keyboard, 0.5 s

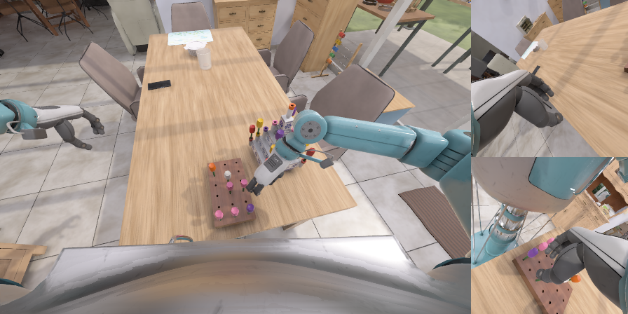R 89 462 188, 0 100 0, -84 0 -54, 38, tips 15 20 124, 21 73 125, 4 73 125. L -414 353 292, 0 100 0, -7 0 -100, 41, tips 15 -19 124, 21 -75 126, 4 -75 125. Base. Head -2 57. Camera 672, 0 84 54, 100 0 0

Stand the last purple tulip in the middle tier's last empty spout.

R> a26 f35 s32 q18
